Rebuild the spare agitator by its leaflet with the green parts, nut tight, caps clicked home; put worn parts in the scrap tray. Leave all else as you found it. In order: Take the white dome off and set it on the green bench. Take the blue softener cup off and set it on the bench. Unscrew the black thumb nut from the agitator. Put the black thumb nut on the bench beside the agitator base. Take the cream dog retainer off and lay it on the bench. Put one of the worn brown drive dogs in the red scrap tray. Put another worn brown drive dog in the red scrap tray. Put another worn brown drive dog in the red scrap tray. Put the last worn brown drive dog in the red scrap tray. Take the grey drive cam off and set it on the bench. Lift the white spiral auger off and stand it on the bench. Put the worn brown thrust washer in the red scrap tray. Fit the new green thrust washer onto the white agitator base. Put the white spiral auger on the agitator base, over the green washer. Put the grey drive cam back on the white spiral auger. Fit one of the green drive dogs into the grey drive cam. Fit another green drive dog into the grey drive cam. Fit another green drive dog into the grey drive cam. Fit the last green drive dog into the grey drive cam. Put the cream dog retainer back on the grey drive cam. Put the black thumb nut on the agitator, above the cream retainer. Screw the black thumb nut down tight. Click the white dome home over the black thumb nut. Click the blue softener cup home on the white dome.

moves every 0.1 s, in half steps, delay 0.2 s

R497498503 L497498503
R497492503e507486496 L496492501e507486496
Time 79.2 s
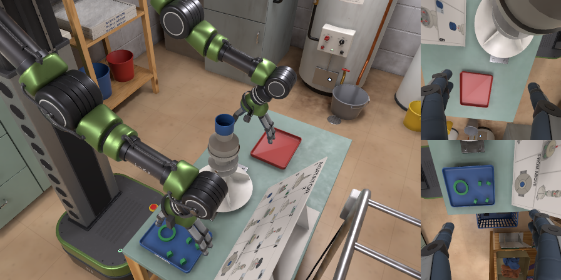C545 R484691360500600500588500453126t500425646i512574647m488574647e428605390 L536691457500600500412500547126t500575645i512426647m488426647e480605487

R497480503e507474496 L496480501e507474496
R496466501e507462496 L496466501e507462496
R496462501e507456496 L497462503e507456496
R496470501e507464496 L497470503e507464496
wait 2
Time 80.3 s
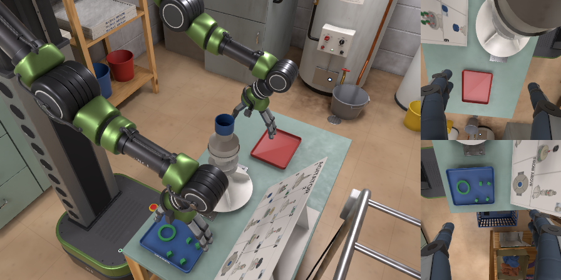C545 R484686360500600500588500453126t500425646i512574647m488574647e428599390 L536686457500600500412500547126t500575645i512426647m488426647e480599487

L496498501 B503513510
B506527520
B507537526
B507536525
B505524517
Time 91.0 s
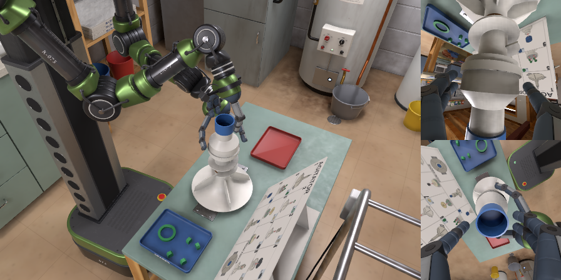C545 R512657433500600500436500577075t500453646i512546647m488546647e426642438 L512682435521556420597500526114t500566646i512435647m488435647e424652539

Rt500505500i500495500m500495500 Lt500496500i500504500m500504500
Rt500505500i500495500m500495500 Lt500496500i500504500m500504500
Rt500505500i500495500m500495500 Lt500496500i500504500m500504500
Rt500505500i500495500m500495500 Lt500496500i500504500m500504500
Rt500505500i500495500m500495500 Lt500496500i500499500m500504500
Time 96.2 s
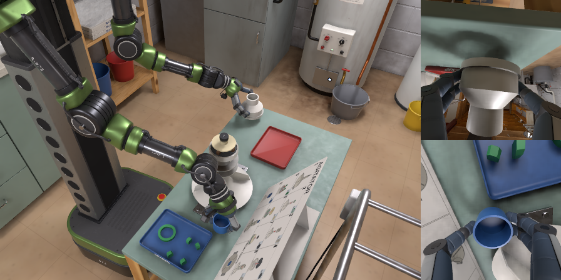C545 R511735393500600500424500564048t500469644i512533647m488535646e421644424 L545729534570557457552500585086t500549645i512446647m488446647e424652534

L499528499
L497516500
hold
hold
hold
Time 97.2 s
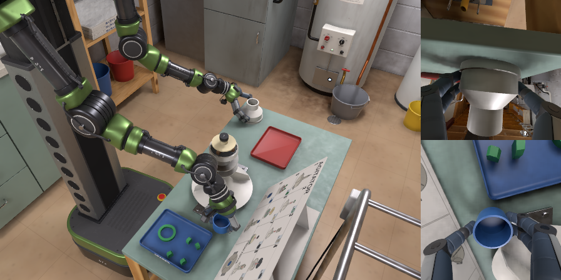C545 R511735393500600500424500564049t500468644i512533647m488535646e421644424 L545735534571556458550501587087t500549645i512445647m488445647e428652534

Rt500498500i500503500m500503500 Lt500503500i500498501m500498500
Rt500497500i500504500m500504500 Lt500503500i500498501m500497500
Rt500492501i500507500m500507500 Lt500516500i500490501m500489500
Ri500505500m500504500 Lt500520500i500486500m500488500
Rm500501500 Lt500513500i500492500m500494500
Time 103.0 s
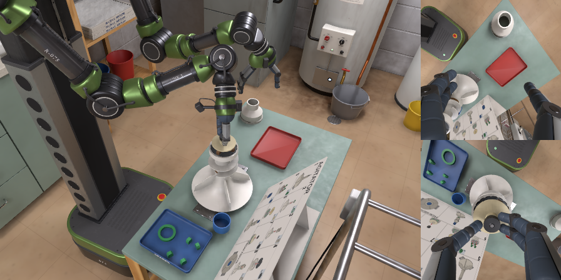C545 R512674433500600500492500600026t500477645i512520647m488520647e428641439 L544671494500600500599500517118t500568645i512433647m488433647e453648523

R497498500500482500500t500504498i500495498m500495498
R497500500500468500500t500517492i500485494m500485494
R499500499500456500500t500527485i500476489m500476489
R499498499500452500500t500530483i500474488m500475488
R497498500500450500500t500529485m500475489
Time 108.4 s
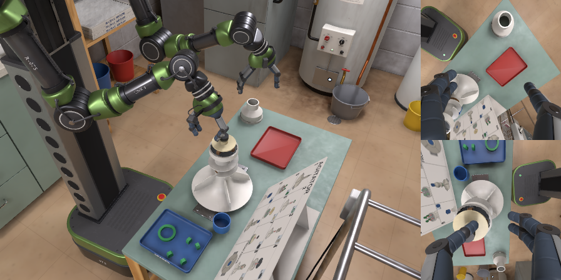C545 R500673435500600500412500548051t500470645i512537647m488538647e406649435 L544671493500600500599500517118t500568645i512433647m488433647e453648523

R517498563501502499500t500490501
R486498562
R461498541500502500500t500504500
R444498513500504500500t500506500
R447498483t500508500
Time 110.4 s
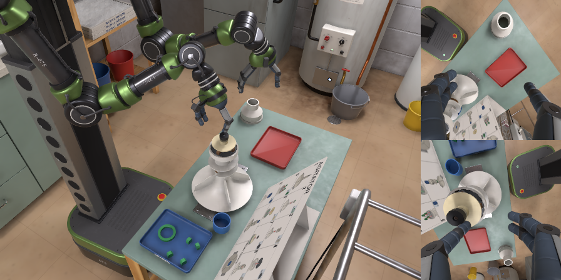C545 R503673445501600500419500559061t500459646i512537647m488538647e409649438 L544671495500600500599500517118t500568645i512433647m488433647e453648523

Rt500496500
Rt500496500
Rt500496500
Rt500495500
R503498500t500494500
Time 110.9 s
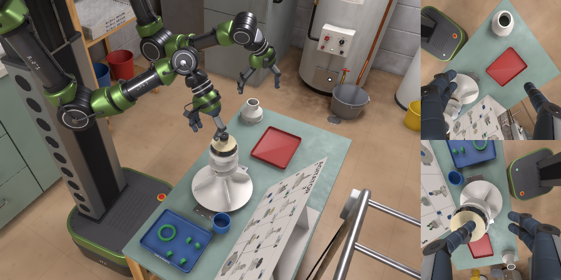C545 R499674438500600500421500562056t500465645i512537647m488538647e406649437 L544671493500600500599500517118t500568645i512433647m488433647e453648523

R517498489501500499500t500494500
R532498482501502499500
R547498489501504499500t500493500
R554498505500504500500
R547498530t500494501
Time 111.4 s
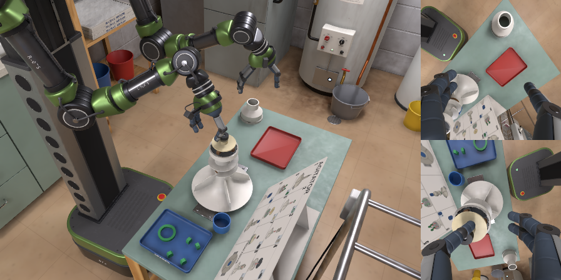C545 R500674437500600500422500563057t500463645i512537647m488538647e407649436 L544671493500600500599500517118t500568645i512433647m488433647e453648523

R529498549500502500500
R500498554500502500500t500502500
R477498548500504500500t500504500
R456496526501504499500t500506500
R445498505500506500500t500509500
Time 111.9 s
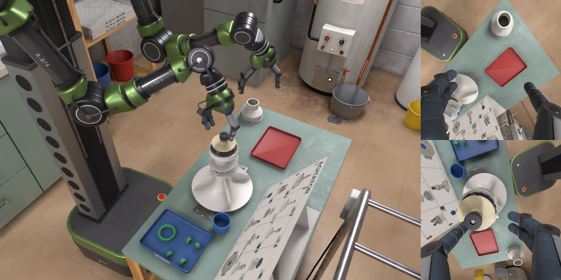C545 R509674440500600500424500565067t500454646i512537647m488538647e415647439 L544672494500600500599500517118t500568645i512433647m488433647e453648523

R450500475t500511500
R461500452499510501500t500509500
R490500441500510500500t500503500
R518502448500510500500t500498500
R542502469t500494500
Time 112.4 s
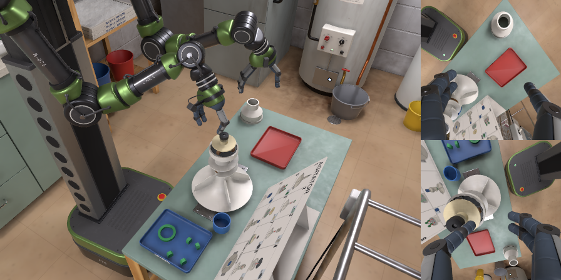C545 R502673444500600500425500566056t500464645i512537647m488538647e408649438 L544671495500600500599500517118t500568645i512433647m488433647e453648523

R554502494500506500500t500491501
R550500522500504500500t500488501
R539498548501504499500t500488501
R511500560
R482498554500504500500t500502500
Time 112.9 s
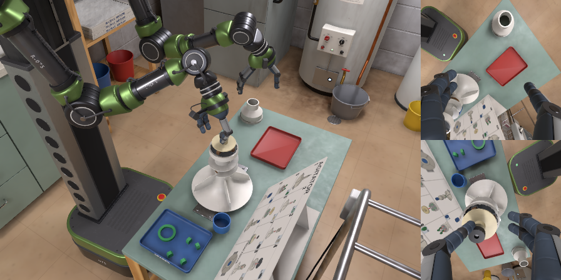C545 R506673436500600500430500571061t500459645i512537647m488538647e414647437 L544671492500600500599500517118t500568645i512433647m488433647e453648523

R457498533500504500500t500504500
R444498507t500505500
R450500475500506500500t500504500
R465502453t500502500
R494502446501508501500
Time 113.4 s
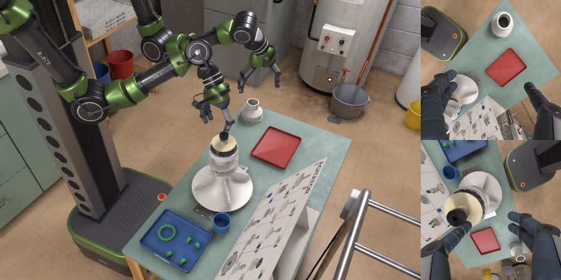C545 R505673447501600500431501572061t500459645i512537647m488538647e413647440 L544671494500600500599500517118t500568645i512433647m488433647e453648523

R521502451t500496501
R541500471501506501500t500494501
R553500492500506500500t500492501
R549498518t500493500
R535498541500504500500t500499500
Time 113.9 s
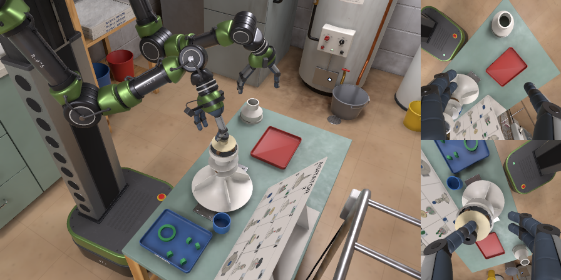C545 R502674438500600500434500575054t500466645i512537647m488538647e412648438 L544671493500600500599500517118t500568645i512433647m488433647e453648523

R509498551500504500500t500502500
R484498550t500504500
R460498534500504500500t500506500
R447498510500506500500t500507500
R450498481500508500500t500505500
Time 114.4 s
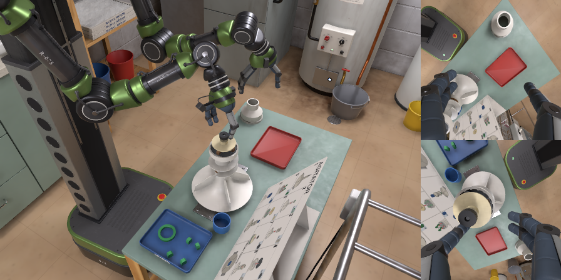C545 R510674444500600500437500578066t500455646i512537647m488538647e418645440 L544672494500600500599500517118t500568645i512433647m488433647e453648523

R464500460
R491500451500506500500
R516502453500506500500t500497500
R538500468500506500500
R550498484t500494500
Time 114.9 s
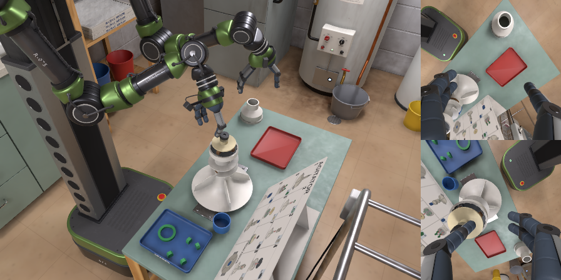C545 R502673443500600500439500580056t500464646i512537647m488538647e412648439 L544671494500600500599500517118t500568645i512433647m488433647e453648523

R550498490501502499500t500493500
R542496489
R528492480t500501500
R518486473t500502500
R511488476
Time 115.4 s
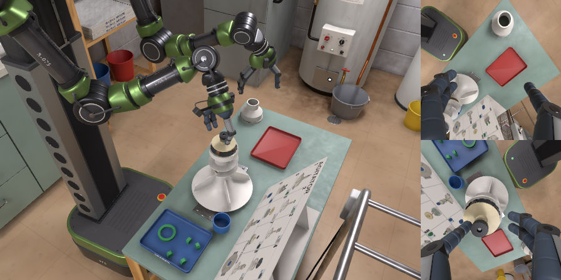C545 R509674437500600500443499582062t500458645i512537647m488538647e418645438 L544671493500600500599500517118t500568645i512433647m488433647e453648523

Rt500502500
hold
hold
hold
hold
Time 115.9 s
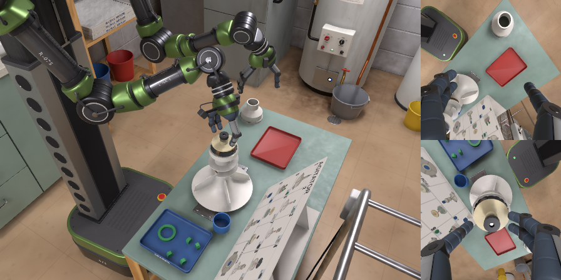C545 R512672433500600500442500582060t500460645i512537647m488538647e421644438 L544671494500600500599500517118t500568645i512433647m488433647e453648523

hold
hold
R496498501
hold
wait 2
Rt500504500i500496500m500496500
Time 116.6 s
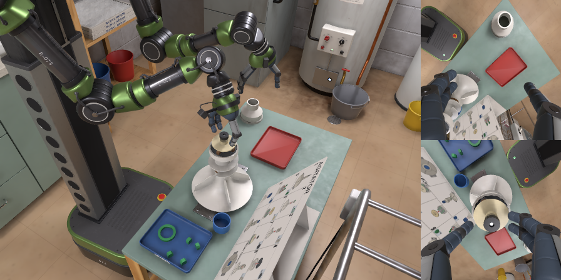C545 R512672433500600500442500582060t500461645i512537647m488538647e421644438 L544671494500600500599500517118t500568645i512433647m488433647e453648523

Rt500512500i500488500m500488500
Rt500512500i500488500m500488500
Rt500512500i500488500m500488500
Rt500512500i500488500m500487500
Ri500492500m500491500
Rt500509497i500493498m500493498
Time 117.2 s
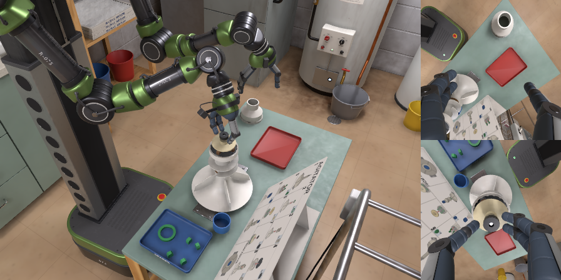C545 R512672434500600500442500582036t500473646i512526647m488526647e421644438 L544671494500600500599500517118t500568645i512433647m488433647e453648523

Rt500519491i500486494m500486494
Rt500529485i500477490m500478490
Rt500529484i500476489m500476489
hold
hold
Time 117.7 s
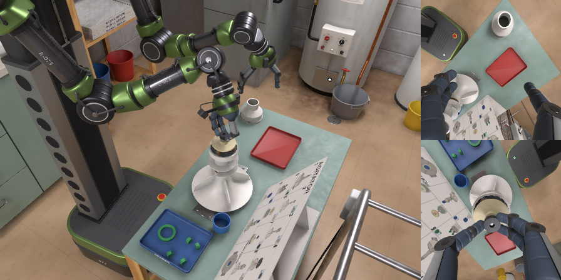C545 R512672433500600500443500582017t500483644i512517646m488517646e421644438 L544671494500600500599500517118t500568645i512433647m488433647e453648523

R496472501t500527486 Lt500491500i500507500m500507500
R492452500 L496496498t500488500i500511500m500511500
R466460490 L491486487t500488500i500511500m500511500
R433492480500502500500 L482476471t500489500i500511500m500510500
R398536466500504500500 L466474436t500488500i500511500m500511500
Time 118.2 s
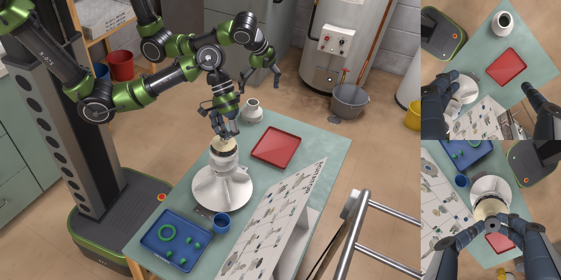C545 R512669433500600500442500582017t500483643i512517646m488517646e421644438 L544671494500600500599500517104t500560646i512440647m488439647e453648523

R376564459500506500500 L446478403t500488500i500511500m500511500
R369586454 L432482375t500488500i500511500m500511500
R375598457500504500500 L423486359t500489500i500511500m500511500
R391612464499504501500 L422486352t500495500i500510500m500511500
R411622473499504501500 L420488351t500496500i500505500m500505500
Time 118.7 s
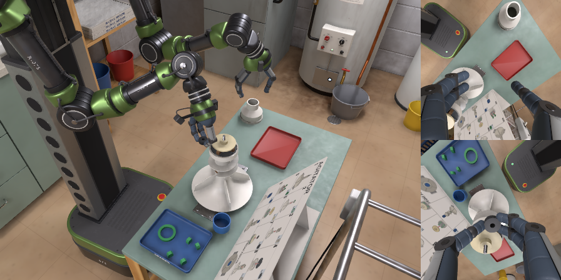C545 R494675427500600500444500583017t500483643i512517646m488517646e403650435 L537668481500600500599500517070t500543646i512456647m488455647e453647519

R436636480499506501500 L422488352t500499500i500501500m500500499
R454648488 L422490355t500490499i500506499m500506499
R472658493500506500500 L427498366t500499500i500501500m500501500
R485664498 L436508382t500491498i500508499m500508499
R492656500 L453528419t500503500i500499500m500500501
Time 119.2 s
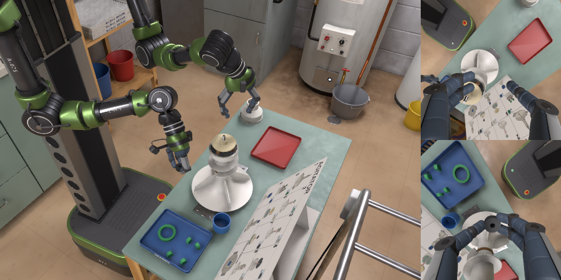C545 R478697422500600500447500585017t500483643i512517646m488517646e382652433 L523665454500600500599500517055t500536646i512464647m488464647e452645507

R496638501499504499500 L471540451i500499500m500499500
R497608503 L487536480
R497578503 L495522494
R500550503
R499532501
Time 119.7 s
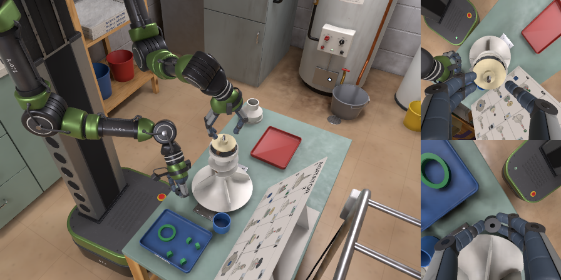C545 R475731421499600500450500586017t500483643i512517646m488517646e383652433 L513670434500600500599500517050t500534645i512467647m488467647e451642499

R499518501501500499500
hold
hold
hold
hold
